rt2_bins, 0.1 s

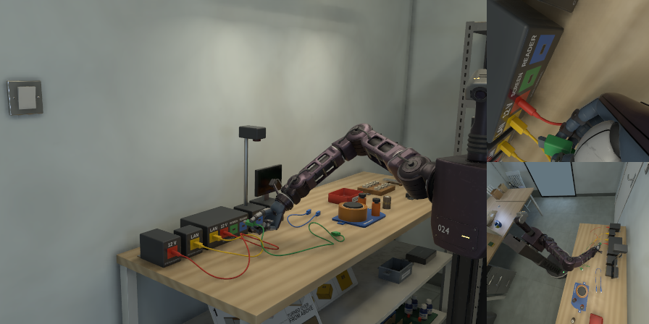R 375 -543 83, 99 11 -6, -4 -15 -99, 8, tips 12 29 104, 20 48 105, 5 49 105, -9 36 47, -18 35 43. Base. Camera 1116 715 574, -48 -86 -20, -87 49 1

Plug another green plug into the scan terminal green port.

0 125 124 123 135 127 118 255 128 128 128 128 128 128 128 128 128 128 128 128 128 128 128 128 128 128
